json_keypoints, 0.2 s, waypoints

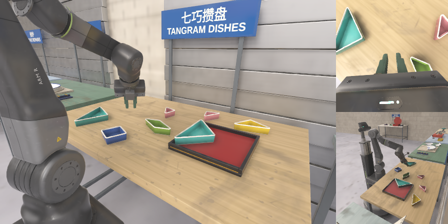R 422 110 98, 34 41 -85, 74 -67 -3, 20. Base. Camera -52 -435 320, 76 56 -34, 60 -80 0
{"arm": {"points": [380.8, 60.5, 199.5, 406.7, 122.9, 98.4, 436.4, 96.1, 97.3]}, "base": [0.0, 0.0, 0.000]}

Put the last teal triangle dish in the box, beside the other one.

{"arm": {"points": [387.8, 94.6, 199.0, 401.8, 162.0, 98.7, 435.2, 140.2, 96.7]}, "base": [-0.1, 0.7, 0.000]}
